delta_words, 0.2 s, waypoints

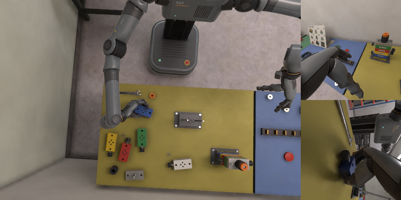R -48 1104 41, 68 70 -24, 33 0 94, 43, tips 16 19 124, 26 78 125, 6 79 125, -15 71 121. L 509 852 85, -31 92 -23, -67 -4 74, 96, tips 17 13 122, 29 -106 123, 6 -107 125, -18 -107 121. Base. Camera 1126, 0 100 9, 100 0 0

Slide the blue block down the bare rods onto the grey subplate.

R up 5 tipaway 0 close 15t504537487i498475494m500484496r500499500 L right 0 B500500500
